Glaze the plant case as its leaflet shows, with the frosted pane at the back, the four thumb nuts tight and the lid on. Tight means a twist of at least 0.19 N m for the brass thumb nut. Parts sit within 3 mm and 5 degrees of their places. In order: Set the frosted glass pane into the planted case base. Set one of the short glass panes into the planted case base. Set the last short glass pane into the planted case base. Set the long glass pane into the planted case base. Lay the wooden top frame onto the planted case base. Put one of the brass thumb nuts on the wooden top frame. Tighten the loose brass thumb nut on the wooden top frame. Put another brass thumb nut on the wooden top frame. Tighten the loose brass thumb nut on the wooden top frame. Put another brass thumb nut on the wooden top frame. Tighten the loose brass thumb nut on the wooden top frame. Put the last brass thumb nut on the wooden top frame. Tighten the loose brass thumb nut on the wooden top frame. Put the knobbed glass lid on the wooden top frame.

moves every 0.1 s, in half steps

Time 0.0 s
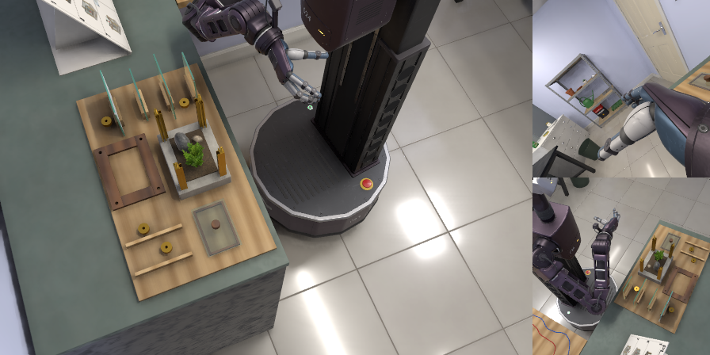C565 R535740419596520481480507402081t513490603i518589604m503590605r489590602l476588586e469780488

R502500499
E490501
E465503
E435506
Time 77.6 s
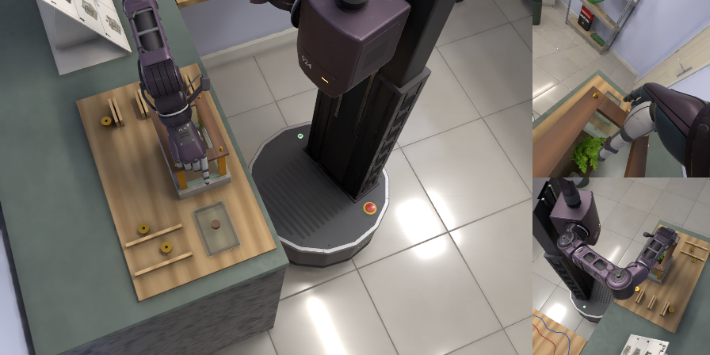C565 R472764381503600501539500408061t513489603i513589604m505536562r492534555l482533550e445715465

R503476499t500513502i500490502
R499454497t500514502i500489502
R489438495i500487501
R473436497500502500500i500489500
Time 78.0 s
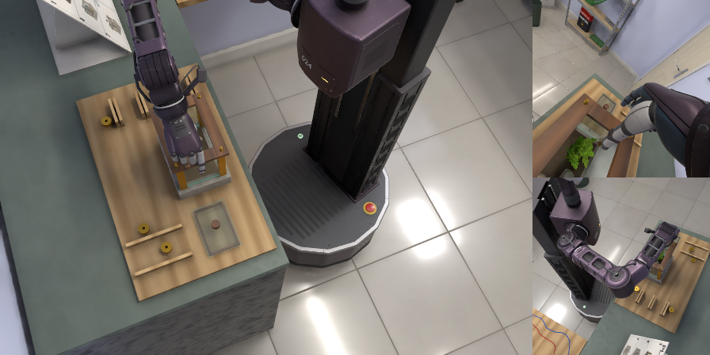C565 R470754380503600501538500408040t513503607i513576606m505536562r492534555l482533550e446712465

R454444515500504500500t500503499i500490500
R437454540499506502500t500502498i500490500e499492548
R425476558499506502500t500506499i500497500e497504563
R422500563499506502500t500509499i500496499e497514563
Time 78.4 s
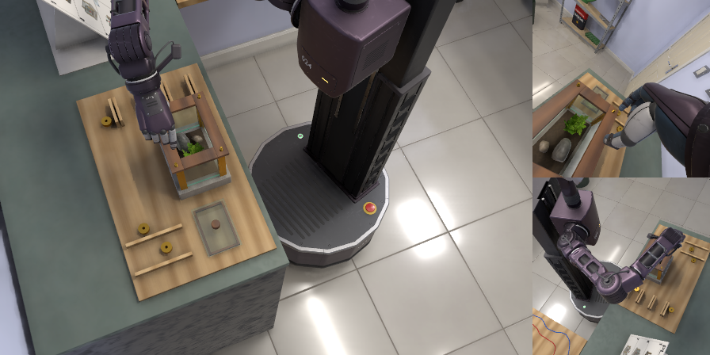C565 R456747389502600500535499406031t513508605i513566606m505536562r492534555l482533550e446711473

R421518560502506501500t500501500i500495499
R421528560502506501500t500505500i501490499m500500498r500500499l500500499
R423532561501506503500t500501500i500499500m500501500r499500500l501500500
R423534561501506503500t500508499i500496499m500500499r500500499l500500499
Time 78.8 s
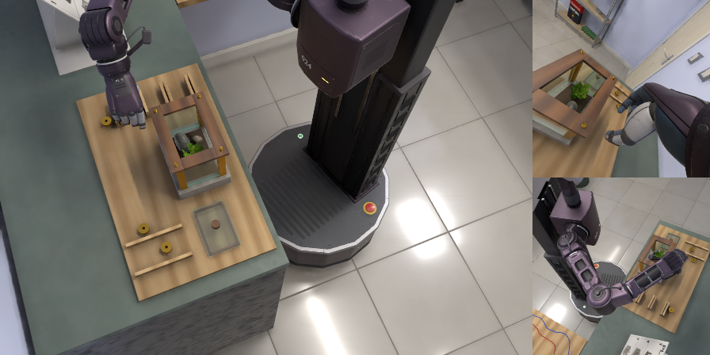C565 R441752400502600500531500405023t513512605i513559605m505536561r492534555l482533550e445717485

R424538560501508503500t499502500i499505501m500500501r500500501l500500501
R425544558500508500500e504522537
R429550556500506500500
R434556552501506503500i500501500
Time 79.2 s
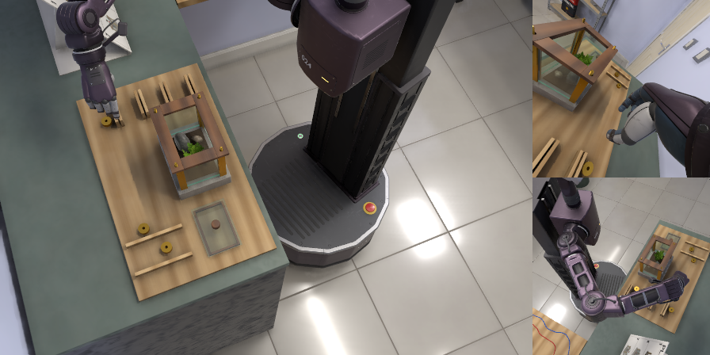C565 R424763414502600500526500403023t512514604i512564606m505536562r492534556l482533551e446723492

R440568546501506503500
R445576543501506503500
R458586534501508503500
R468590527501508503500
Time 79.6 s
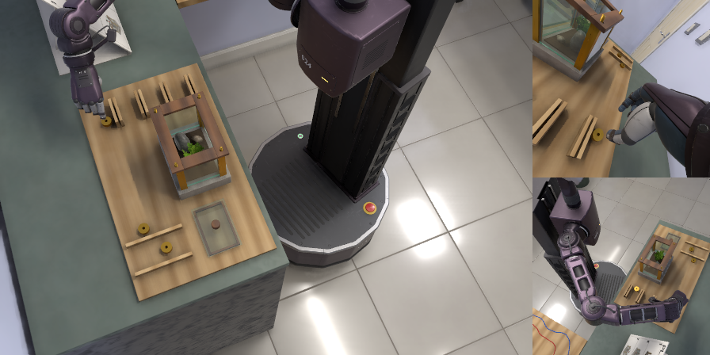C565 R413777421501600500522500402023t512514604i513564606m505536562r492534556l482533551e446730495

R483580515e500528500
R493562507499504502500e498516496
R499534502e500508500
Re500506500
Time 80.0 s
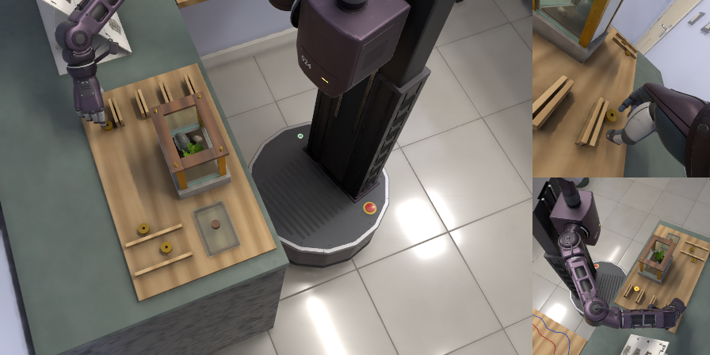C565 R410791424500600500519500402023t512514604i513564606m505536562r492534556l482533551e446734495

hold
hold
hold
R504476493500512500500
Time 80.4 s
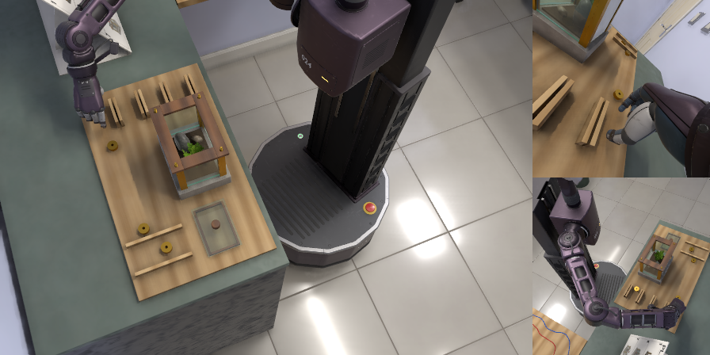C565 R411790424500600500518500402023t512514604i513564606m505536562r492534556l482533551e446735495

R506454487500522500500
R513448473500528500500
R518458459500532500500
R522478445500534500500
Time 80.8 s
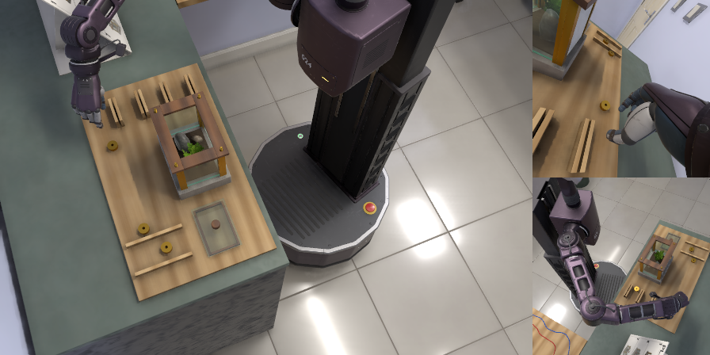C565 R413781417500600500497500400023t512514604i513564606m505536562r492534556l482533551e446730496

R523498441500534500500
R521522447500532500500
R516540458500532500500e495494475
R511544476500526500500
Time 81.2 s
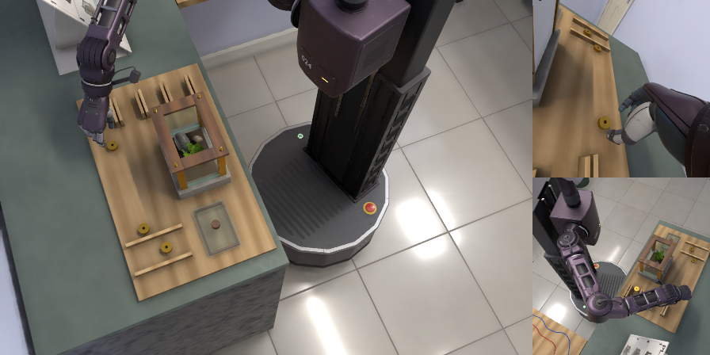C565 R416787407500600500474500403023t512514604i513564606m505536562r492534556l482533551e445728491

R505536489500520500500
R504520498500512500500
hold
hold
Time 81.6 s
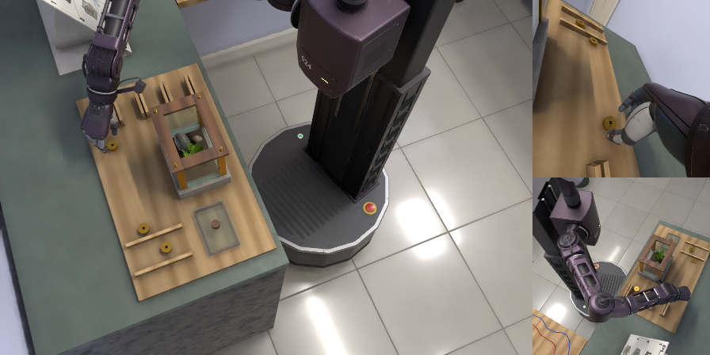C565 R417791407500600500468500405023t512514604i513564606m505536562r492534556l482533551e445729489

hold
R503512499
R503524499
R501526498
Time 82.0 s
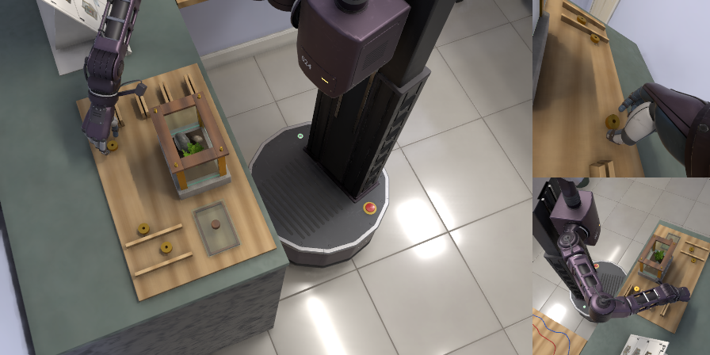C565 R417794407500600500468500405023t512514604i513564606m505536562r492534556l482533551e444730489

R501520498
R503512499
hold
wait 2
Rt500505500i500494500
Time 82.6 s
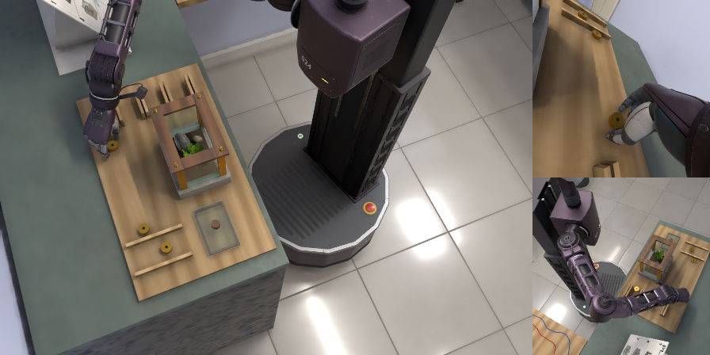C565 R416796407500600500468500405023t512514604i513564606m505536562r492534556l482533551e444731488

hold
Rt500505500i500494500
Rt500505500i500494500
Rt500504500i500494500
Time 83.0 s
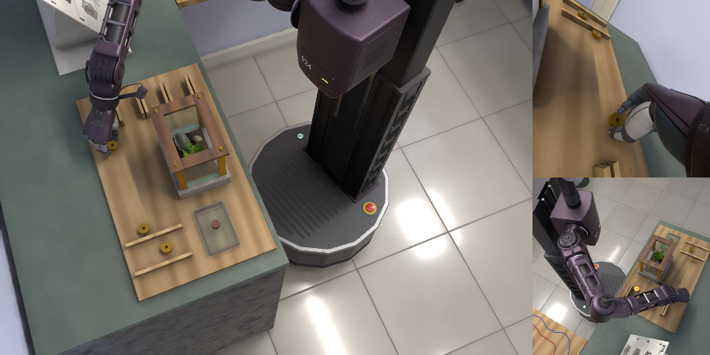C565 R416796407500600500468500405015t512519605i513558606m505536562r492534556l482533551e444731488

Rt500505500i500493500
Rt500501499i500497499
Rt501505499i501493498m500500499r500500499l500500499
Rt501510497i502490496m500500497r500500497l501500498
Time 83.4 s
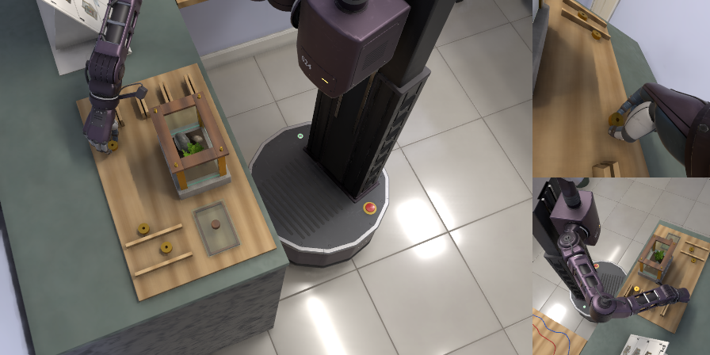C565 R416796407500600500468500405012t512521604i513553606m505536562r492534556l482533550e444731488

Ri501491497
Rt501511498m500500497l501500498
Rt501510498i501491498m500500497r500500498l501500498
Rr500500498
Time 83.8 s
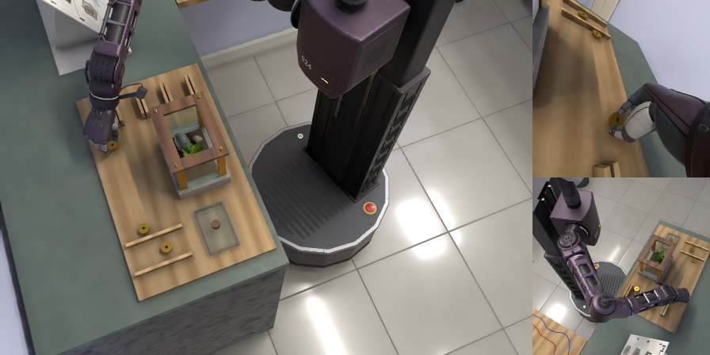C565 R416796407500600500468500405010t513522604i513553605m505537558r492534553l483533548e444731488

Rm500500497r500500498l500500498
hold
R503494499m500500498r500500498l500500498
R504468501m500500498r500500498
